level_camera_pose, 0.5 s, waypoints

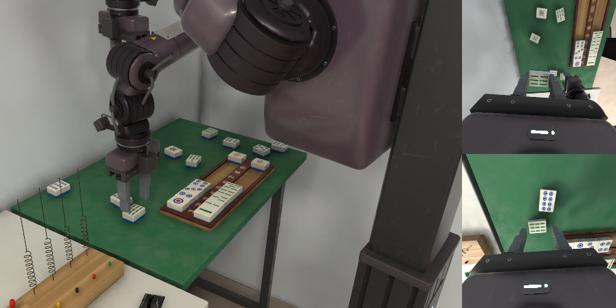R -166 520 821, 0 100 0, 47 0 88, 52. L -214 299 994, 0 100 0, 78 0 -62, 39. Base. Camera 568, 3 44 90, 100 -6 0
R458630455500600500547500588052 L447575499500600500578500438039 B500500500

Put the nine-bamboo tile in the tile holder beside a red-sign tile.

R458637455 L447575499500600500578500438030
